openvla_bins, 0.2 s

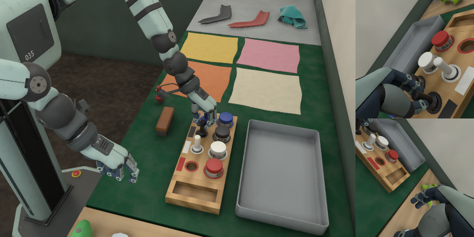R -136 125 680, 0 75 66, 97 16 -18, 55, tips 12 5 104, 20 73 105, 5 74 105, -8 34 55. L 77 17 915, 2 78 63, -88 -28 38, 10, tips 13 -27 105, 20 -51 106, 5 -49 105, -8 -35 49. Base. Camera 681, -1 -75 -66

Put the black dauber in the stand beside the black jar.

128 128 128 128 128 128 176 128 128 128 128 128 128 128 128 128 128 128 128 128 128 128 128 128 128 0 128 131 129 129 126 128 128 127 128 128 128 128 128 128 128
